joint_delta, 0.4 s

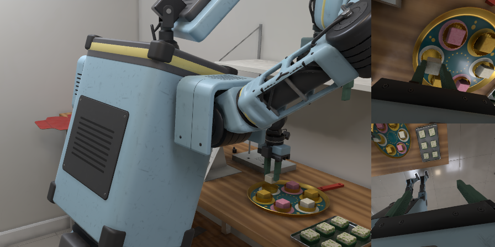R joints 16 121 39 121 -44 99 -133, 290 -320 441, 0 0 -100, 0 -100 0, 110. L joints 97 5 -93 65 82 -81 57, 540 2 64, 0 0 -100, -7 -100 0, 33. Torso joints 470. Base. Camera -546 -844 603, 61 75 -25, 78 -63 2

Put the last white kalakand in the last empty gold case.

R501500500500500501500500 L488499478489499528495499 B500500500
